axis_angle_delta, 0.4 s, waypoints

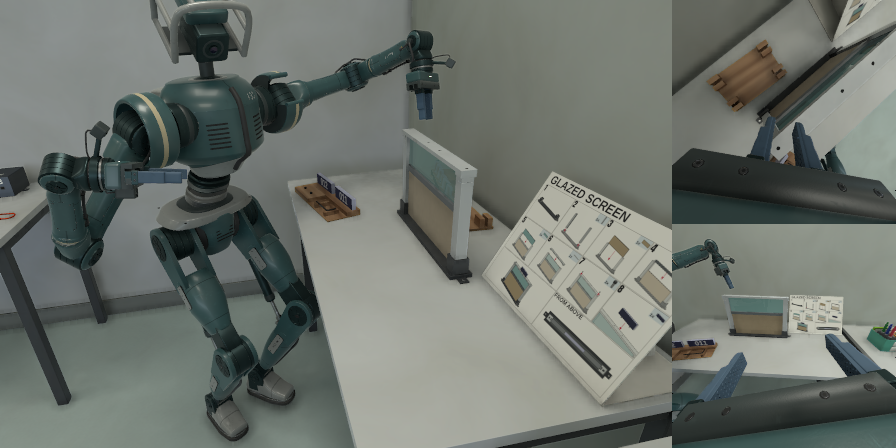R 301 -291 336, 60 79 -14, 79 -55 25, 110. L 432 452 329, 24 -19 -95, -4 -98 18, 26. Base. Camera 1079 -718 608, -59 68 -43, 77 64 -5

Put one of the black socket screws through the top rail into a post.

right position: 0.1 0.0 0.0
left position: 0.1 0.0 0.0; rotation: 0.22 0.97 -0.12 0.1
base: 5.0 -5.0 10.1
